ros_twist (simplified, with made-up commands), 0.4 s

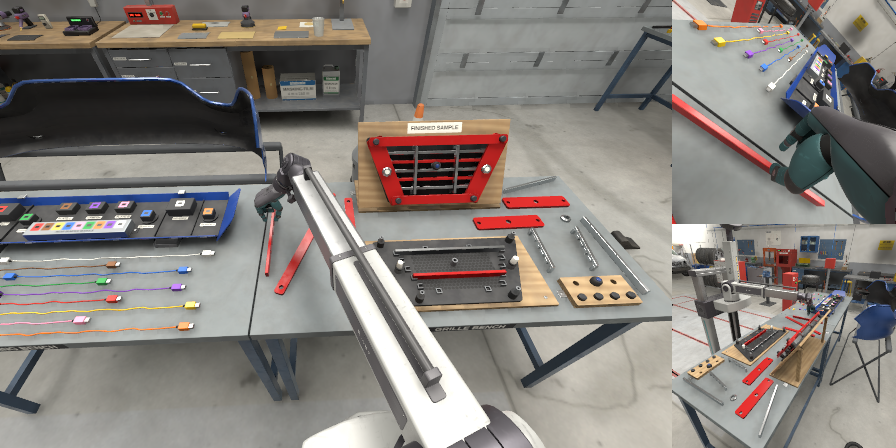R 759 356 69, 0 -1 -100, 0 100 -1, 7, tips 15 29 122, 15 66 123, 7 36 87, -9 32 78, -18 32 70. Base. Head -3 47. Camera 34 168 803, 68 -4 -73, -5 -100 0

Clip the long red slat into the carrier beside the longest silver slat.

twist: {linear: {x: 0.002, y: 0.003, z: -0.077}, angular: {x: 0.00, y: 0.00, z: 0.02}}
gripper: {position: 0.006}
thumb: {thumb_x: 0.000, thumb_y: 0.000, thumb_z: 0.000}
index: {index_x: 0.000, index_y: 0.000, index_z: 0.000}
middle: {middle_x: 0.000, middle_y: 0.000, middle_z: 0.000}
ring: {ring_x: 0.000, ring_y: 0.000, ring_z: 0.000}
little: {little_x: 0.000, little_y: 0.000, little_z: 0.000}
cmd_vel: {linear: {x: 0.000, y: 0.000}, angular: {z: 0.000}}
head: {pan: 0.00, tilt: 0.00}
